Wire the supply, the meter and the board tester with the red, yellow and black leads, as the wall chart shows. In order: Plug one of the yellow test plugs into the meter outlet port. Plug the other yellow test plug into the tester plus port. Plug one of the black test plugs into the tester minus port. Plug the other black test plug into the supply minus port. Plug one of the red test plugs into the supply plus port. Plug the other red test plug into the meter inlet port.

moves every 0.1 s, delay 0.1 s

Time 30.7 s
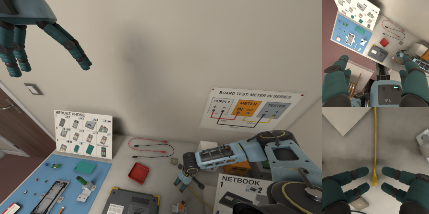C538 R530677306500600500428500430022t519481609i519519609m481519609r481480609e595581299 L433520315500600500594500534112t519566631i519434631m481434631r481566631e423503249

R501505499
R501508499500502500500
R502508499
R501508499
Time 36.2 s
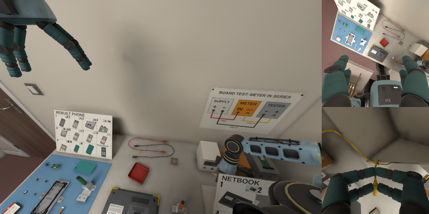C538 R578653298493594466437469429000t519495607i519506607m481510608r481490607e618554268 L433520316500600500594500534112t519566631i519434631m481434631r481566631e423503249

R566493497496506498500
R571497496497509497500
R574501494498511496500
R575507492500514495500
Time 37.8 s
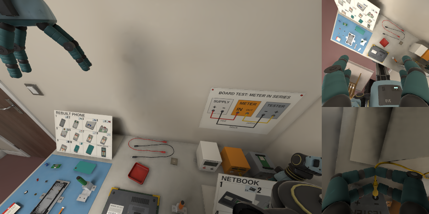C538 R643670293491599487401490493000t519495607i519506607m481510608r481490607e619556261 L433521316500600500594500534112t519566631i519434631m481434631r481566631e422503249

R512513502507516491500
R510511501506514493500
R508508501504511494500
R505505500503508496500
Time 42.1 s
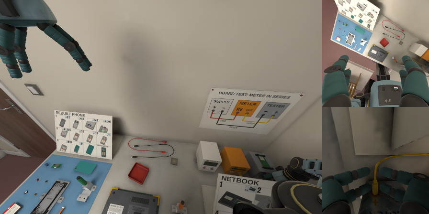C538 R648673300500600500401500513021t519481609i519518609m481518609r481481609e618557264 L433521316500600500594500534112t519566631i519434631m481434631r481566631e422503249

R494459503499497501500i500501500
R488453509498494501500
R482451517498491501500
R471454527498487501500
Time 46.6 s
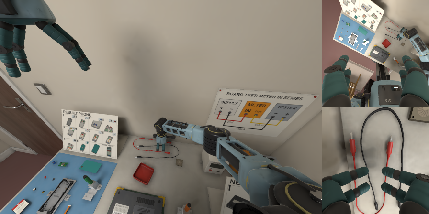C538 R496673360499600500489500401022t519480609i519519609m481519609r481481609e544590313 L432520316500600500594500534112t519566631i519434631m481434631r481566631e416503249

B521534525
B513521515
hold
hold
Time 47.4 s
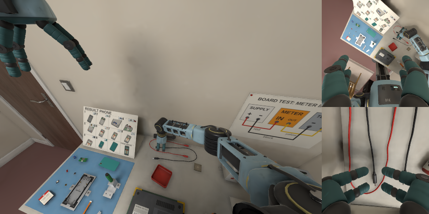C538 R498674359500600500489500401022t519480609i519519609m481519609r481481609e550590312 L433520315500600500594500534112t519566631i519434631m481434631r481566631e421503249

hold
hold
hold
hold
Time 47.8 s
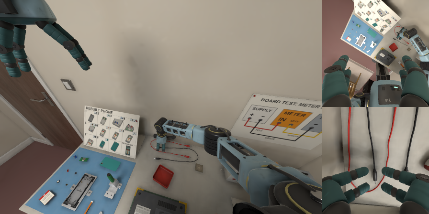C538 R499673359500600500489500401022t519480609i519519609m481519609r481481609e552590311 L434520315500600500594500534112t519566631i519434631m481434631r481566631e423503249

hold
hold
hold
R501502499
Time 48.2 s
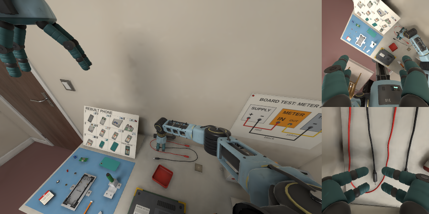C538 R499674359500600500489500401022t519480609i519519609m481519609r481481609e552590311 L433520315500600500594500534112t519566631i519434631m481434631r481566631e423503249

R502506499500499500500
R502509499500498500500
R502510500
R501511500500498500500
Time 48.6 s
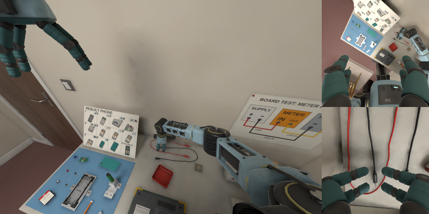C538 R499676359500600500490500400022t519480609i519519609m481519609r481481609e550591311 L433520315500600500594500534112t519566631i519434631m481434631r481566631e423503249

R502511500
R501511500500498500500
R502510500
R502510500
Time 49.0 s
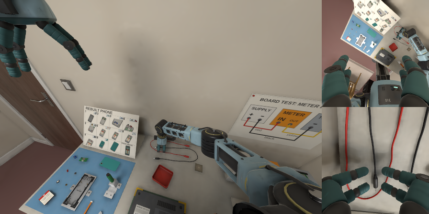C538 R499679360500600500492500400022t519480609i519519609m481519609r481481609e548593310 L433520315500600500594500534112t519566631i519434631m481434631r481566631e423503249

R501510499501499500500
R500510499
R500510499
hold
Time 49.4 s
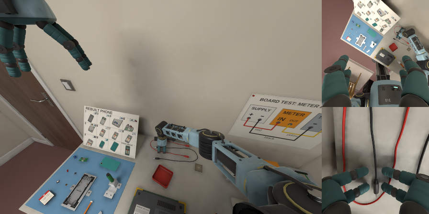C538 R500683360500600500493500400022t519480609i519519609m481519609r481481609e546594309 L433520315500600500594500534112t519566631i519434631m481434631r481566631e423503249

hold
hold
Ri500500501
Rt500500501
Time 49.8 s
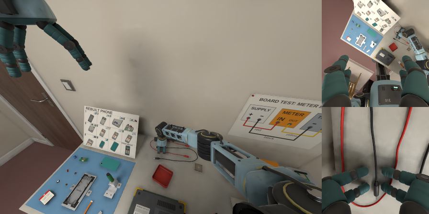C538 R499683361500600501494501400022t519481609i519519609m481519609r481481609e545594309 L433520315500600500594500534112t519566631i519434631m481434631r481566631e423503249

Rr500500501
Rt500505501i500496501m500496501r500505501
hold
Rt500505500i500495500m500495500r500505500
Rt500505500i500495500m500495500r500505500
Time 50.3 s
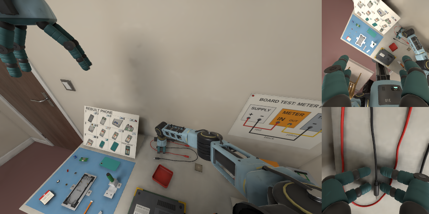C538 R499683361500600501494501400013t519486609i519515609m481515609r481485609e545594309 L433520315500600500594500534112t519566631i519434631m481434631r481566631e423503249

Rt500505500i500495500m500496500r500505500
Rt500504501i500496501m500496501
Rt500504501i500496501m500501501r500499501
Rt500504501i500496501
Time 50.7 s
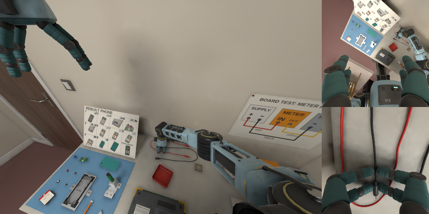C538 R499683361500600501494501400002t519491609i519510609m481512609r481488609e545594309 L433520315500600500594500534112t519566631i519434631m481434631r481566631e423503249

Rt500505500i500495500
Rt500505500i500495500
Rt500505500
Rt500502498i500497498m500497498r500503498
Rt500505495i500491493m500491494r500509494
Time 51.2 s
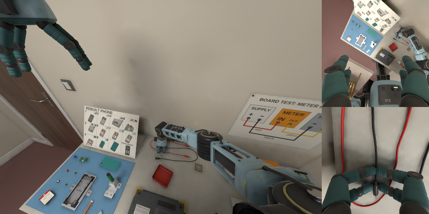C538 R499683361500600500494501400000t519495610i519508610m481513609r481487609e545594309 L433520315500600500594500534112t519566631i519434631m481434631r481566631e423503249

Rt500508492i500486489m500486490r500514490
Rt500509493i500486489m500487490
R501499498m500487491
R501496498i500487490
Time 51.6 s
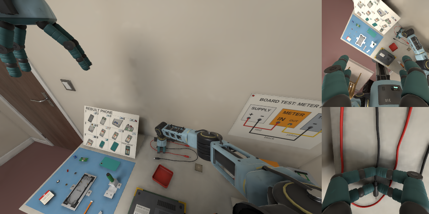C538 R499684360500600500494500400000t519495608i519507608m481511607r481490607e545594309 L433520315500600500594500534112t519566631i519434631m481434631r481566631e423503249

R501491498
R501486498m500488491
R501482498
R501482498
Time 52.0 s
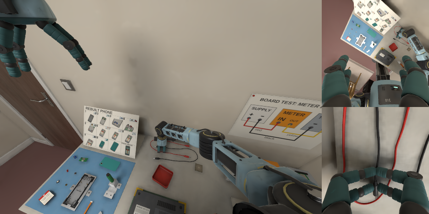C538 R499680360500600500493500400000t519495608i519507608m481511608r481490607e548593310 L433520315500600500594500534112t519566631i519434631m481434631r481566631e423503249

R501487499
R501492499
hold
hold
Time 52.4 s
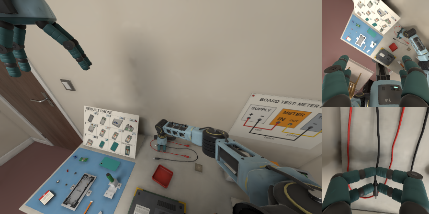C538 R500677360500600500493500400000t519495608i519507608m481511608r481490607e550592310 L433520315500600500594500534112t519566631i519434631m481434631r481566631e423503249

hold
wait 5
R501491497500501500500
R502480495
R504465491500503500500
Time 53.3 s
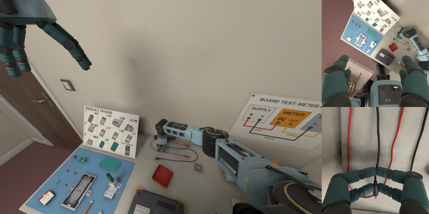C538 R500676360500600500493500400000t519495608i519507608m481511608r481490607e552591311 L433520315500600500594500534112t519566631i519434631m481434631r481566631e423503249

R506452487500505500500
R509441482500508499500e536478507
R510434477500509499500e536475506
R512432473500511499500
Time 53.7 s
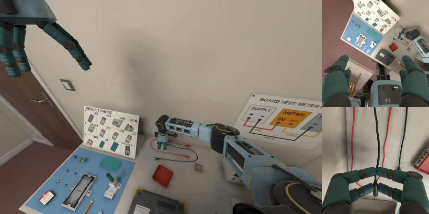C538 R501661356500600502487502401000t519495608i519507608m481511608r481490607e564585313 L433520315500600500594500534112t519566631i519434631m481434631r481566631e423503249

R513431471500512499500
R514432468500514499500
R515433465500515498500
R517436461501518497500
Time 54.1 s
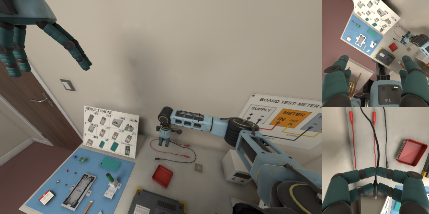C538 R505640347500600503474503404000t519495608i519507608m481511608r481490607e575578312 L433520315500600500594500534112t519566631i519434631m481434631r481566631e423503249

R520440456500520497500
R523447451500524497500
R526457447500527496500
R529470445500529495500e525487489
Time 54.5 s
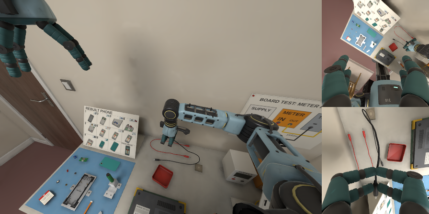C538 R511621334503600504453505412000t519495608i519507608m481511608r481490607e584573310 L433520315500600500594500534112t519566631i519434631m481434631r481566631e423503249

R531484445499530494500
R535501446499532494500
R538517447498533494500
R540530451497534494500
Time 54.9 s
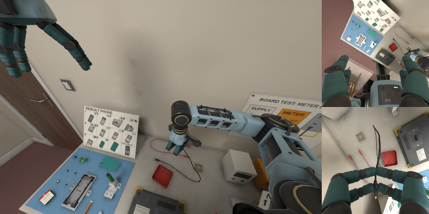C538 R522617317509600503427509432000t519495608i519507608m481511608r481490607e593571305 L433521315500600500594500534112t519566631i519434631m481434631r481566631e423503249

R542539454496534494500
R543546459496533493500
R544549463497533494500
R546550467497534494500
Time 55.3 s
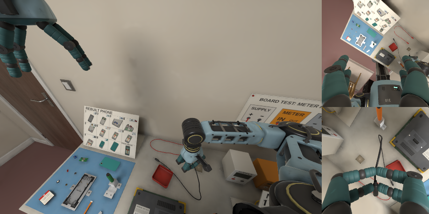C538 R535630304515599496408513462000t519495608i519507608m481511608r481490607e603571295 L433521315500600500594500534112t519566631i519434631m481434631r481566631e423503249

R549548471498535494500
R554544475499537493500
R558540479500539492500
R563533483499539491500
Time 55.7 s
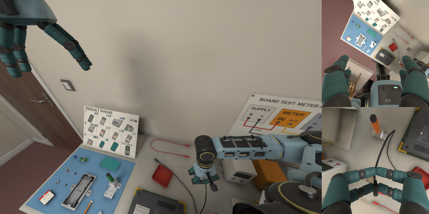C538 R551645295518597487402519500000t519495608i519507608m481511608r481490607e612566284 L433521315500600500594500534112t519566631i519434631m481434631r481566631e423503249

R567527486497537490500
R570521487493533490500
R572516488491529491500
R573512488489523494500
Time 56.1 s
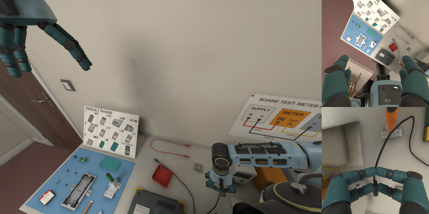C538 R572654291521594475412529537000t519495608i519507608m481511608r481490607e616556275 L433521316500600500594500534112t519566631i519434631m481434631r481566631e422503249

R573509487489517496500e506480479
R571507486490512498500
R567505485492508499500
R562504484494505500500
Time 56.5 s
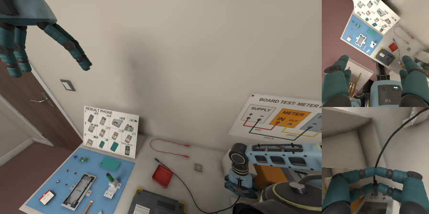C538 R595658287518590460421538549000t519495608i519507608m481511608r481490607e617550269 L433521316500600500594500534112t519566631i519434631m481434631r481566631e422503249

R558503484496502501500
R554504485
R552504486499499501500
R554506485500497501500
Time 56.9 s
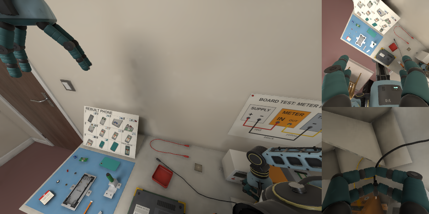C538 R613659282516588455422539549000t519495608i519507608m481511608r481490607e618547266 L433521316500600500594500534112t519566631i519434631m481434631r481566631e422503249

R557507484501495501500
R561509483503493501500
R565511483506490500500
R567514484509487499500
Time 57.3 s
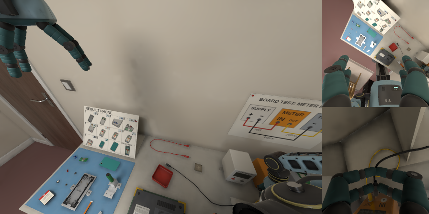C538 R632662277516589456419537545000t519495608i519507608m481511608r481490607e618546265 L433521316500600500594500534112t519566631i519434631m481434631r481566631e422503249

R567516485511485499500
R564518488512483499500
R560519491513482500500
R554518494514483500500e502518499
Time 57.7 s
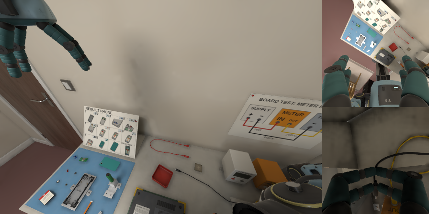C538 R653668274522593469412532536000t519495608i519506608m481511608r481490607e618549265 L433521316500600500594500534112t519566631i519434631m481434631r481566631e422503250

R547517496513484499500e503522497
R537513498511487499500e502519497
R526510500508490499500
R516505501506494499500
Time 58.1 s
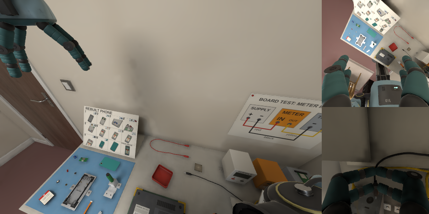C538 R667673273525596485407528525000t519495608i519506608m481511608r481490607e618555265 L433520316500600500594500534112t519566631i519434631m481434631r481566631e422503250

hold
hold
hold
hold
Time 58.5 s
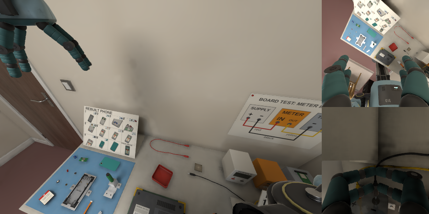C538 R670674273526596490407527523000t519495608i519506608m481511608r481490607e619556264 L433521316500600500594500534112t519566631i519434631m481434631r481566631e422503250

hold
hold
hold
R498499499
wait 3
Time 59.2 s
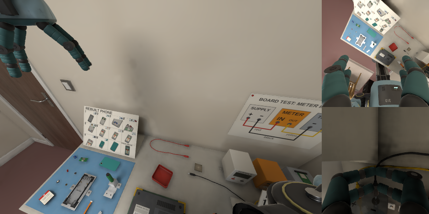C538 R670674273526596490407527523000t519495608i519506608m481511608r481490607e618556264 L433521316500600500594500534112t519566631i519434631m481434631r481566631e422503250

R499497498
R499495498
R500496500
R500498502
R500501505
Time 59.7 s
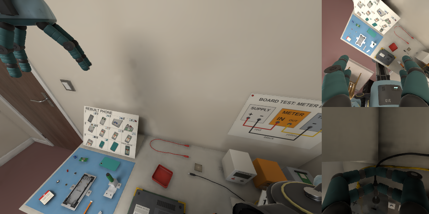C538 R670674273526596490407528523000t519495608i519506608m481511608r481490607e619555264 L433521316500600500594500534112t519566631i519434631m481434631r481566631e422503250

R501503506
R501503506
R501502506e499504508
R501500505502500499500e499503506
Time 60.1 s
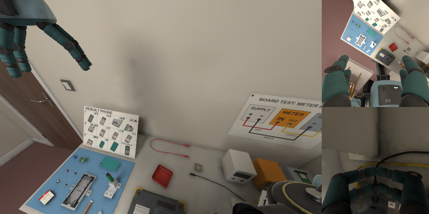C538 R671675275526596490407527523000t519495608i519506608m481511608r481490607e618557265 L433521316500600500594500534112t519566631i519434631m481434631r481566631e422503250

R501500506e500502505
R501500507503500499500e499502504
R501500509503500499500
R502500510
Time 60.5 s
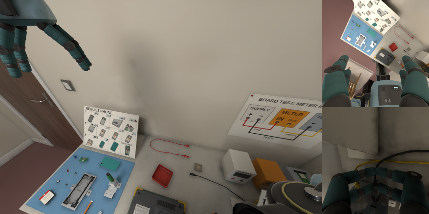C537 R671675277526596492407528523000t519495608i519506608m481511608r481490607e618558267 L433521316500600500594500534112t519566631i519434631m481434631r481566631e422503250

R502499511
R502499511
R501500511
R501501510
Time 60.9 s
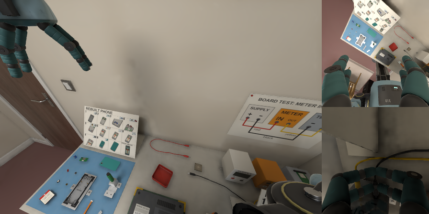C537 R672675280527596494407528524000t519495608i519506608m481511608r481490607e618558269 L433521316500600500594500534112t519566631i519434631m481434631r481566631e423503251

R501501506
R500501503
R499500499
R498500497499500500500
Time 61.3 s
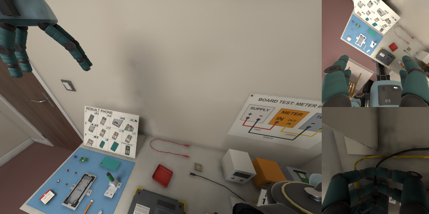C537 R672675280527596494407528524000t519495608i519506608m481511608r481490607e618558268 L433521316500600500594500534112t519566631i519434631m481434631r481566631e423503251

R498499496
R498499496498500501500
hold
hold
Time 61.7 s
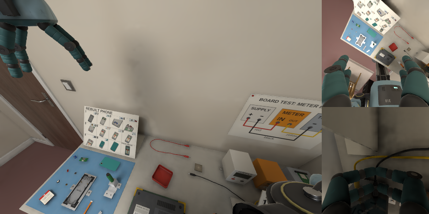C538 R671675278527596493407528524000t519495608i519506608m481510608r481490607e618558267 L433521316500600500594500534112t519566631i519434631m481434631r481566631e422503249

hold
hold
R499499499
R499499500t500503496i500493493m500492494r500508494
R499499500t500494499i500503498m500500498r500499499
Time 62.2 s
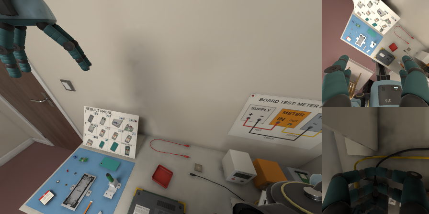C538 R671675278526596492407527524000t519495608i519506608m481511608r481490607e618558267 L433521316500600500594500534112t519566631i519434631m481434631r481566631e422503249

R499498500t500488501i500510501m500506501r500493502
R499491500t500488502i500512502m500507501r500493502
R498481500i500509502m500507502r500493502
R497469501500499501500i500504501m500503501r500497501
